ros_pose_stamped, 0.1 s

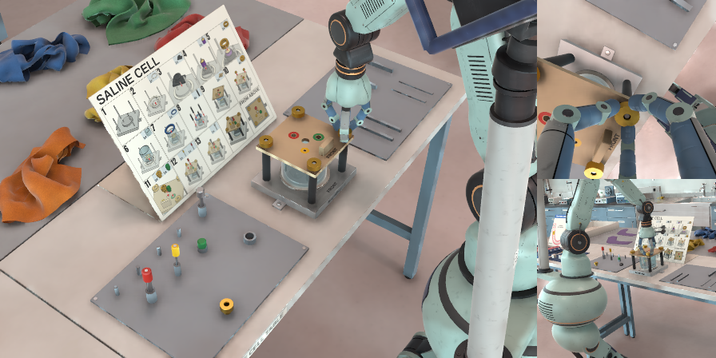R 367 -132 129, 0 0 -100, -100 6 0, 22, tips 0 -17 145, 17 2 145, -19 13 146. Base. Camera -182 870 1100, 43 -57 -70, -80 -60 -1
pose: {position: {x: 0.3667, y: -0.1317, z: 0.1291}, orientation: {x: 0.685, y: -0.729, z: 0.000, w: 0.001}}
gripper: {position: 0.0221}
thumb: {thumb_x: 0.0000, thumb_y: -0.0173, thumb_z: 0.1449}
index: {index_x: 0.0170, index_y: 0.0016, index_z: 0.1448}
middle: {middle_x: -0.0186, middle_y: 0.0130, middle_z: 0.1462}
base: {forward: 0.0000, left: 0.0000, turn_left: 0.000}

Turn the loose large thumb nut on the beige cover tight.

pose: {position: {x: 0.3660, y: -0.1273, z: 0.1291}, orientation: {x: 0.666, y: -0.746, z: 0.000, w: 0.001}}
gripper: {position: 0.0075}
thumb: {thumb_x: 0.0010, thumb_y: -0.0007, thumb_z: 0.1361}
index: {index_x: -0.0149, index_y: 0.0090, index_z: 0.1297}
middle: {middle_x: 0.0006, middle_y: -0.0167, middle_z: 0.1277}
base: {forward: -0.0001, left: 0.0001, turn_left: 0.000}
